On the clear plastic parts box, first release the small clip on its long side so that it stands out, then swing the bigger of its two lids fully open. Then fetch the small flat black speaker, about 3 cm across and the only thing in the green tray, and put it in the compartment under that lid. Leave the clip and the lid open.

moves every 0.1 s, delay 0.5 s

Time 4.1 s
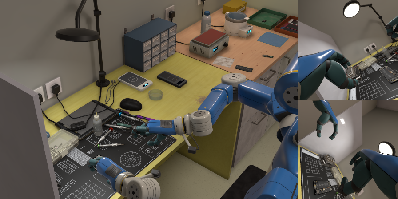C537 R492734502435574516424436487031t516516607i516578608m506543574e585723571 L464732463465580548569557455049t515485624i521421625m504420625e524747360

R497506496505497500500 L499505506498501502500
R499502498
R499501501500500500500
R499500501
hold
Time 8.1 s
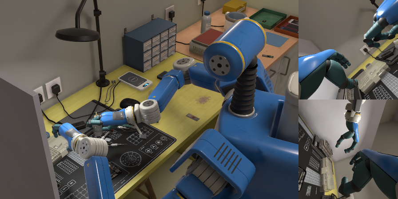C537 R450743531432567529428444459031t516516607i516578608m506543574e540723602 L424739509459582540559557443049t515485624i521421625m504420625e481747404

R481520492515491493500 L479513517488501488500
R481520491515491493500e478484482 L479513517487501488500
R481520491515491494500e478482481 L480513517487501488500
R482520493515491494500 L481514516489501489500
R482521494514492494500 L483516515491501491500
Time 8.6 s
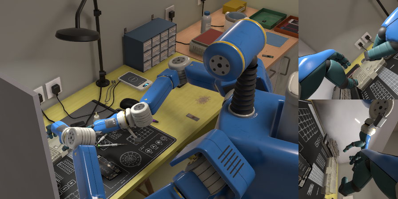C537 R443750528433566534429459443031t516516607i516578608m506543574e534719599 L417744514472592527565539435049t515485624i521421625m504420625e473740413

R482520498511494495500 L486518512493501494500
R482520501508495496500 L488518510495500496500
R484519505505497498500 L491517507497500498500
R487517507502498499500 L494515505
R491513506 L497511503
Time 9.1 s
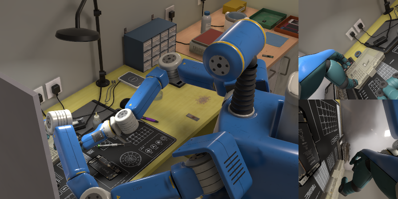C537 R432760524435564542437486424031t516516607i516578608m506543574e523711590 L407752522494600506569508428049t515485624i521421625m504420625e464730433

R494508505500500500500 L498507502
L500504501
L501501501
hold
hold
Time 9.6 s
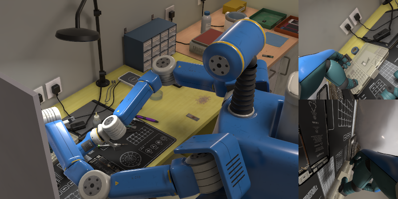C537 R423771525436562545443500418031t516516607i516578608m506543574e518711583 L401761526502600498568497427049t515485624i521421625m504420625e464728444

R501500501
hold
R502500501 L502499500
L503499500
hold
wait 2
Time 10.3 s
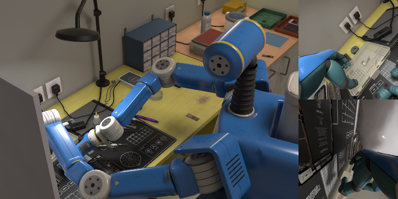C537 R421773526436562545443500418031t516516607i516578608m506543574e518713582 L400763527502600498568497427049t515485624i521421625m504420625e464728445

L501504501
L500513502
L500518502500499500500
L500514501
L501514499
L500517500i500498500
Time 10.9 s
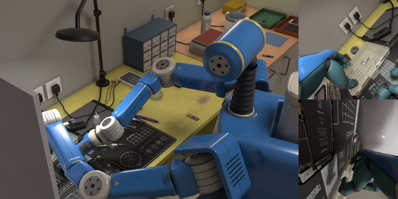C537 R421773526436562545443500418031t516516607i516578608m506543574e518713582 L400763527501600498568498427049t515485624i521421625m504420625e464728444

L500518500
hold
Li501497501
L500518499
Lt501498501i501496501m500498501
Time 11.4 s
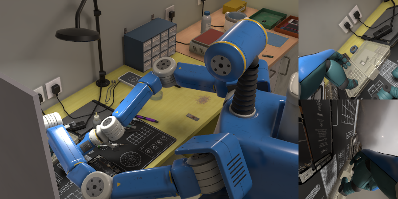C537 R422772526435562545443500418031t516516607i516578608m506543574e518713582 L400766527500600500569500428049t515486624i521422625m504421625e465730445

R497504502 L500519499
R495506504 L500521500i501496501
R491509507 L500523500i501496501
R487512510500499500500 L500525500i501495501
R485513511 L500526500
R486510511 L500527500
R488507509 L500528500t501499500i501494501
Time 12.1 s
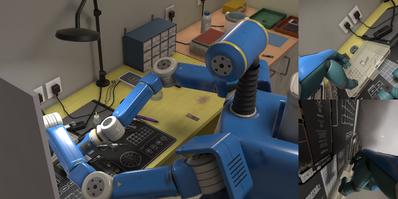C537 R422772526435561545443500418031t516516607i516578608m506543574e518713582 L400766527500600500569500428049t515486625i521422625m504421625e465730445

R490506507
R492505504 L500529500i501494500m499498501
hold
R496505503 Li501493500
Lt502499500m500498501
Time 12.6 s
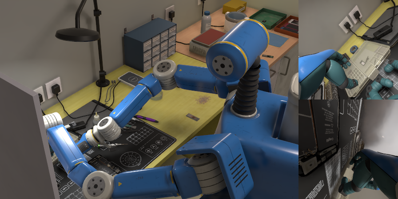C537 R417775529435561545443500418031t516516607i516578608m506543574e517715581 L400766527500600500569500428049t515486625i521422625m504421625e465730446

L499530499
hold
hold
R495506503 Lt503499501i500496501
R494508503
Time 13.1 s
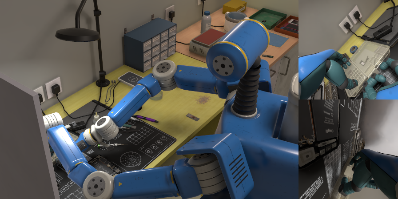C537 R415775530435561545443500418031t516516607i516578608m506543574e517715580 L400766528500600500569500428050t514486624i521420625m503421625e465730446

R493509503 Lm501498502
R493508503 Lm501498501
R494507504
hold
Lt503499501i500497500
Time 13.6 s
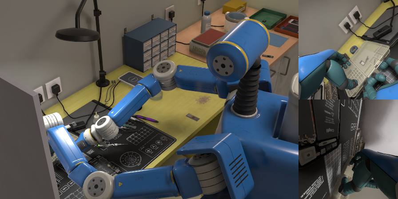C537 R415776531435561545443500418031t516516607i516578608m506543574e517715580 L400766527500600500569500428050t514486624i521420625m504421625e465731446

Rt499500500 Lt504499501
hold
Rt500510499i501490500 Lt504500500m500499501
Rt501511499i502488500
R494505504t501511499i502488500 Li500498500
Rt501508500i502489500 Lm500499501
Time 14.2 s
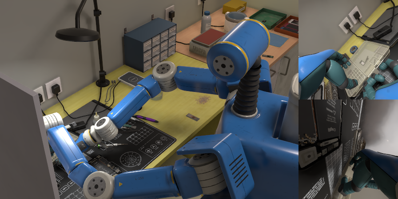C537 R415777530435561545443500418031t516516607i516578608m506543574e517716580 L400766527500600500569501427050t515485624i521420626m504420625e465731446

R495505503t499499499i500497498m500500499 Li499498500
Rt499504498i501493496m500500497
Rt500510495i502488492 L499531499
Ri502489494m500500497
Rt500514496i502486495m500500497 Lt505499501
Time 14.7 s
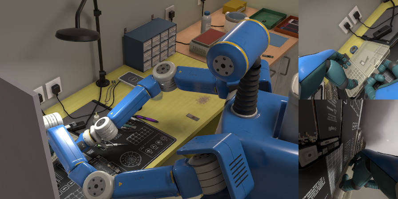C537 R415777531435561545443500418017t517524606i517568608m506543574e517716580 L400766528500600500569500427050t515486624i521420625m504420625e465731446

Rt499510498i501489497m500500497
Rt499506498i501492498m500500497
Rt499503499i501495499m500500497 Li499499501
Rt499501499i501497499
Rm500500501
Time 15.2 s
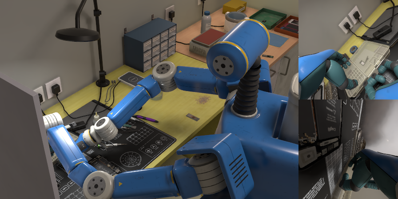C537 R415777530435561545443500418015t518525605i518566606m506543571e517716580 L400766528500600500569500427050t515486624i521420625m504420625e465730446

hold
hold
hold
Lt506499501i500499500
Rm500500501
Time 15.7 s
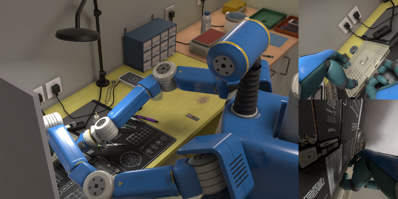C537 R415776530434561545444500417014t518525606i518566607m506543567e517716580 L400766528500600500569500427050t514486624i521420626m504420625e465730446

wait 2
R496505503499500498500 Lt506500501
R498505502498500496500 Li499500500
R499505501497500495500
R500504500496500494500m500500501e497486498 Lm500499501
R500503500495500493500
R500502500495500492500 Lt506499500
R500501500494500491500t500503499i500496499m500500499
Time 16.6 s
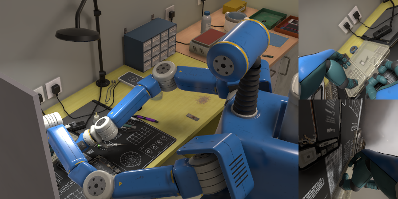C537 R415776530435562544444500417015t518525606i518566607m506543569e517716580 L400766528500600500568500427050t515486625i521420625m504421625e465730446

R500500500494500490500m500500498 Li500500501
R499500500494500491500t500502499
R498499500495500492500t500502499i501494499
R498500501
R497501501498500498500i501494498 Li501500500
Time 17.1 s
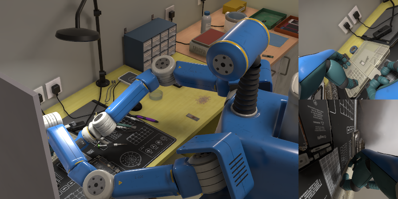C537 R417776529442572539444500417014t517526606i518565607m506543570e516709579 L400766528500600500568500427050t515486625i521420625m504421625e465730446

R497503502t500504498i501493498 Lt506498500m500498501
Rt500505497i501492497
R497505502t500506497 Lm499497501
Rt500507497i501491496
Ri501490496
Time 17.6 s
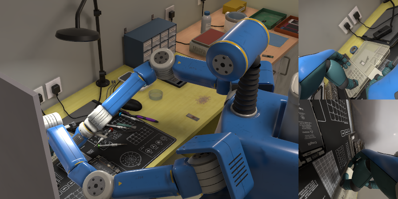C537 R418774528451581534444500417013t518526607i518565609m506543568e514700577 L400766528500600500568500427050t515486624i521421626m504421625e465730446

Lt505497501
Rt501509496i502489495m500500499
hold
Rt501510495i502488494m500501498 Li500501500
hold
Rt501511495i503487494 Lm499498501
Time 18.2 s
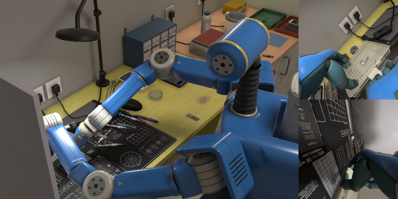C537 R418774528451581533444500417013t517526608i517564609m506543568e514700577 L400766528500600500569501427050t516486624i521420625m504421625e465730446

Rt501509496i502490495
Rt499501499i500500497m500499504 Lt504497500
Rt498493500i498511498m500500506 Li500501500
Rt498491500i498514499m500500506 Lt504496500
Rt497489501i498513499m500500505
Rt499493499i499506500 Li500501501
Rt500497499i500501500
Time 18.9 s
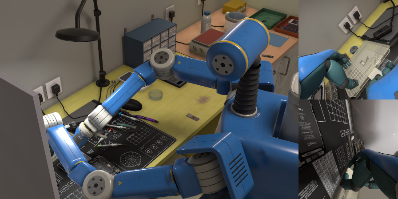C537 R418774528451581533444500417013t518527608i518564609m506544566e514700577 L400766528500600500569500427050t516486625i521420625m504421625e465730446

hold
Rt501500500
Li500502500m500498501
R498505501498501500500
R501503499496503501500 Lt504496501
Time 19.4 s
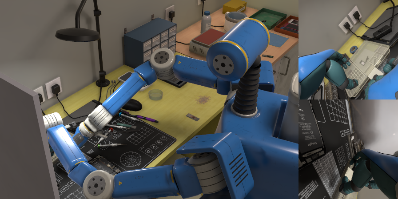C537 R419774528451581533444500417029t515517607i516578607m506544574e514700577 L400766528500600500569500427050t515486624i521420625m504420625e465730446

R504501498492506503500
R506501496489509505500 L500531499
R505500498487510507500
R502500502486511508500
R498500506486511507500
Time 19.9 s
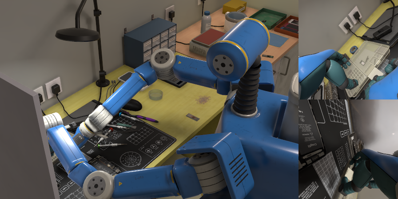C537 R419774527451581532443498418030t516516607i516577607m506544574e514700578 L400766528500600500569501427050t515486624i521420626m504420625e465730446

R494501509486511507500 Li500503500
R492501510487510507500 Lt504496500m501499501
R493502510486510507500
R493501510487510507500e514531499
R493501511487511507500e513531496
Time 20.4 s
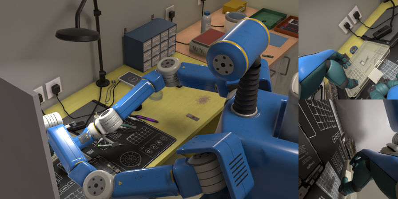C537 R423771525447581524432475432030t516516607i516577607m506544574e521715586 L400766528500600500569500427050t515486625i521420625m504420625e465730446

R493501510487511508500e513531493
R493502510486511507500e513532490
R491502511486510507500
R488505513486510507500
R488507513488509506500
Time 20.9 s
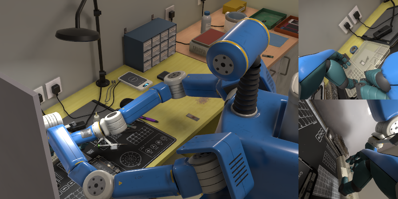C537 R421768529440578515426452454030t516516607i516577607m506544574e529732589 L400766528500600500569500427050t515486625i521420625m504420625e465730446

R489507510491507505500
R489507509495505503500 Li499504500
R488506509
R488505508
R489504507
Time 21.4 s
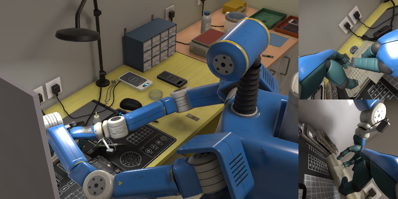C537 R418767534432573509427434482030t516516607i516577607m506544574e536748584 L400766528500600500569500427050t515486625i521420625m504420625e465730446

R490503507
R491501507t498502499 Lt504496500
R491499506t496503499 L499532499m500500501
R492497505t495504499
R492496506t494505498
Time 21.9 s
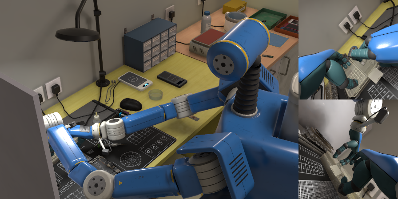C537 R415767537430570508429430491031t517515607i516577607m506544574e537753579 L400766528500600500569500427050t515486624i521420625m504420625e465730446

R492496506t494505498 Li500505499m500500501
R492494506t494506497 Lt503496500
R492492505t494506496
R493500506e496492504 Li501502500m500501501
Rt499500500
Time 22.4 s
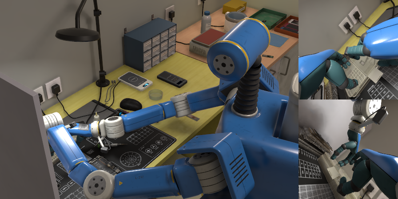C537 R414765537430571508429430491032t519514608i516577607m506544574e536751579 L400766528500600500569500427050t515486624i521420626m504420625e465730446

Rt502497501 Lt501497501i501499501
Rt503497501
Li501497501m501502502
Lt500498501
Li501496501
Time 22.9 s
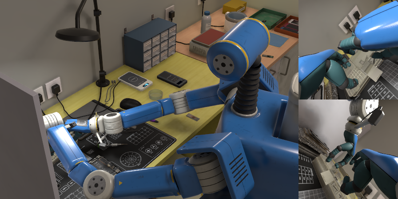C537 R413761539429570509429430490026t513520605i516577607m506544574e534749581 L400766528500600500569500427048t517485624i521425625m504419625e465730446

R494504504 L500531498t500505500i500489500m500496501
R492501508 L500528498t499506500i500487500m500495501
R488496512499499499500 L500523498t499508500i500486500m500494501
R485492515 L500516498t499509500i500489499m501493501
R483486516 L503506495499499499500t499511500i500492499
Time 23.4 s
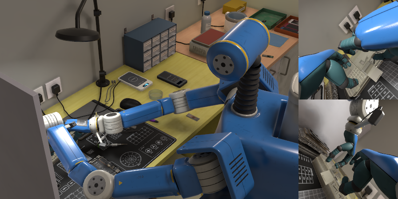C537 R413761538429570508429430490029t515517606i516577607m506544574e534748581 L400766528500600500569500428047t517485625i522424625m504420625e465730446

R483483514500501498500 L508494491501498502500t499510500m501493501
R483480513500502498500 L514481486504496505500i499503500m500495501
R483481512500503499500 L520470482507495508500t500499500i499506501m499500500
R482483513500503500500 L526466478509494510500t500497500m499503500
R481487514500503500500 L530467477510493511500t500496500m500504499
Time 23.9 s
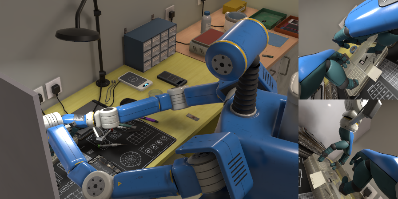C537 R408757543430571507429430490029t515517606i516577607m506544574e533745583 L401766527500600499569499428059t516489624i522410625m504417625e465730445

R479492516500503499500e484482490 L532469479511493512500
R478496516e483482488 L534471483511494513500
R477499517500502499500 L535473487510495513500
R477504516500503499500 L535474491510496514500
R478508515 L535476494510496514500
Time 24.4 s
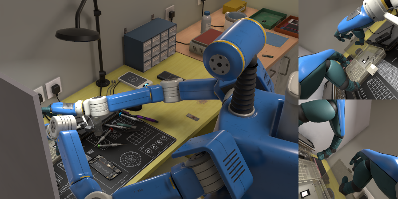C537 R398748550432572510427432493029t515517606i516577607m506544574e526735583 L409754519487599510574516435065t515494624i521414625m504413626e467734429

R479511515499502500500 L536477495510496514500
R485510512 L533479497509497513500
R493507507 L529482498508497512500
R504499499 L523487498506498510500
R515490492 L517490499504499507500
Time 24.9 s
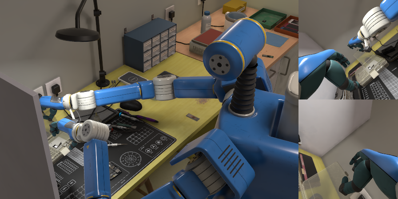C537 R386747558434574513425434496029t515517606i516577607m506544574e518726576 L425738512462589526572546448062t515492624i521414626m504415625e473740413

R526483488 L511494500502499504500
R535478485e521507535
R541478489500501501500e522506534
R544481495499503501500e525507532
R546484504499504502500
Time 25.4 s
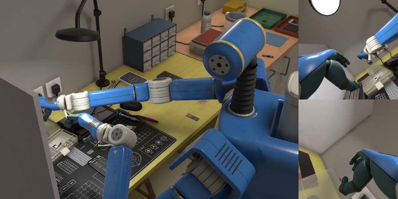C537 R382750561434574513425434498029t515517606i516577607m506544574e513724567 L439728510443574535563567460062t515492624i521414626m505415625e479748410

R547486512498505502500
R548488518498505502500
R549489521498506502500
R549490521498506503500e534505525
R549490521498506503500
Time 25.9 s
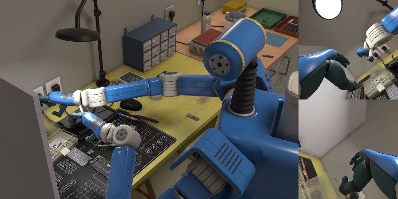C537 R401739556433573515426433500029t515517606i516577607m506544574e524728585 L440727510442573536561569461062t515492624i521414626m505415625e480749410

R548490521498506502500
R549490521498507502500
R548489521498507503500
R548490521498506503500e538495517
R545491520498506502500
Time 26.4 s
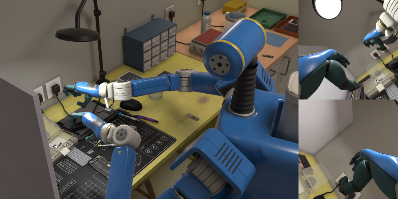C537 R425733565431570519430429509029t515517606i516577607m506544574e542733599 L440727510442573536561569461062t515492624i521414626m505415625e480749410

R539492518499505502500
R531494514499504501500
R521496510499503501500
R513498506
hold
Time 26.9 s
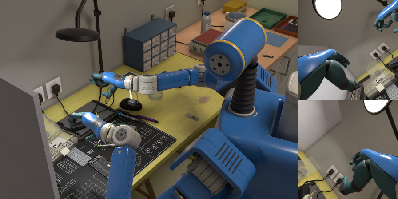C537 R450727575431568524435427519029t515517606i516577607m506544574e562734610 L440727510442573536561569461062t515492624i521414626m505415625e480749410

hold
R500501501
hold
hold
hold
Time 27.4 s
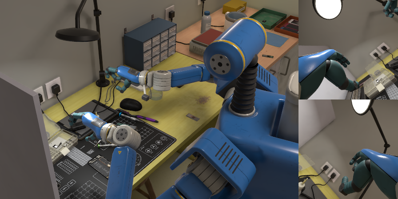C537 R462724580430567526437426524029t515517606i516577607m506544574e574731614 L440727510442573536561569461062t515492624i521414626m505415625e480749410

R502499501
R503498501 L500501501
R504498501 L500502501
R503499500
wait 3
B499498499
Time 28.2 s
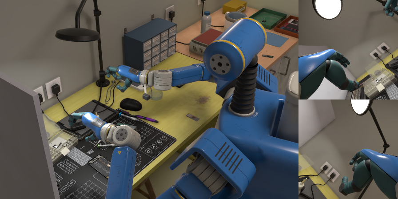C537 R463723580431567527437426524029t515517606i516577607m506544574e575731614 L440727510441573536561569461062t515492624i521414626m505415625e480749410

B496491493
B491479484
B485466476
B479455468
B476448463
L504498504 B474444459
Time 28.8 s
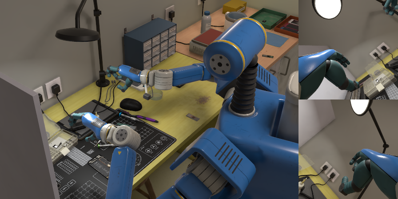C537 R464723580431567527437426524029t515517606i516577607m506544574e575730614 L440728511442573536561569461062t515492624i521414626m505415625e481749410

B473443457
B473445458
B476450463
B480457468
B484466474
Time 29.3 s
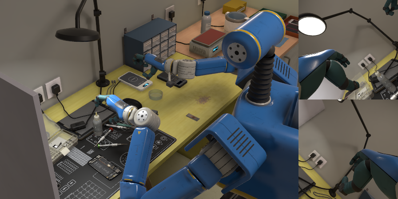C537 R494723609434567534440426531029t515517606i516577607m506544574e605730628 L463727542446573542557569454062t515492624i521414626m505415625e490749434

B489478483
B495489492
R495500497 B499495498
B501492500
B501484501
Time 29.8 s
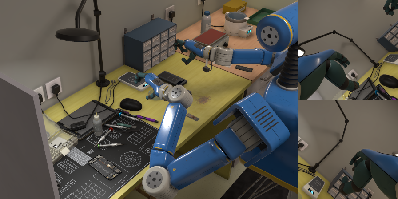C537 R537723638439567543446425539029t515517606i516577607m506544574e648730642 L497727576452573549549569447062t515492624i521414626m505415625e508749466

B500476501
B500469501
B500463501
B500457501
B500452500
